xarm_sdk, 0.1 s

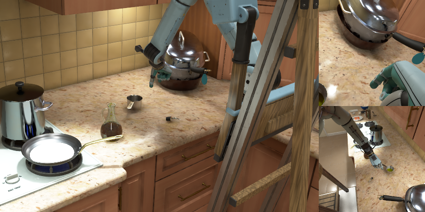R 750 -74 1081, 27 1 -96, 25 -97 6, 35, tips 15 12 124, 15 81 126, 6 44 74, -10 40 66, -22 39 60. Camera -617 1159 1810, 67 -62 -42, -66 -75 6
arm.set_servo_cartesian([750.1, -73.7, 1080.7, 176.2, -15.0, 15.6])
arm.set_gripper_position(310)
arm.move_thumb(15.2, 12.4, 124.4)
arm.move_index(15.4, 81.2, 125.8)
arm.move_middle(6.1, 43.7, 74.1)
arm.move_ring(-10.2, 40.2, 66.1)
arm.move_little(-21.6, 38.8, 59.8)

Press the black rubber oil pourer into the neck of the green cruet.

arm.set_servo_cartesian([712.8, -83.7, 1059.1, 173.0, -13.1, 26.4])
arm.set_gripper_position(194)
arm.move_thumb(15.2, 22.0, 124.4)
arm.move_index(15.4, 70.6, 125.8)
arm.move_middle(5.9, 43.6, 74.6)
arm.move_ring(-9.9, 40.3, 66.3)
arm.move_little(-21.4, 38.8, 59.8)
